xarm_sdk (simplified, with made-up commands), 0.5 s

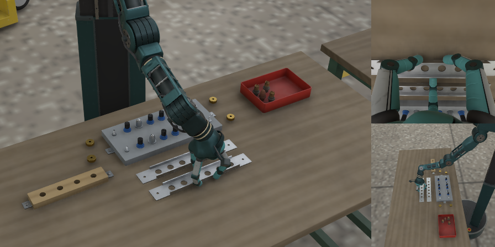R 517 265 16, 0 0 -100, -5 -100 0, 53, tips 0 -33 151, 28 16 151, -34 20 152. Base. Camera 1784 60 1229, -77 9 -63, 8 100 4
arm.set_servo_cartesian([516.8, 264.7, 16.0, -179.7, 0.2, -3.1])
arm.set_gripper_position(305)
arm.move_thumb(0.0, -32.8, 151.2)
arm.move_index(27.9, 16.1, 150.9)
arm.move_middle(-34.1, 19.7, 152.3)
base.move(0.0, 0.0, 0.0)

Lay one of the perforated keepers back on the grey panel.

arm.set_servo_cartesian([516.9, 264.8, 26.8, -179.7, 0.2, -3.1])
arm.set_gripper_position(222)
arm.move_thumb(0.0, -26.2, 149.0)
arm.move_index(18.7, 10.7, 148.0)
arm.move_middle(-19.1, 10.7, 147.5)
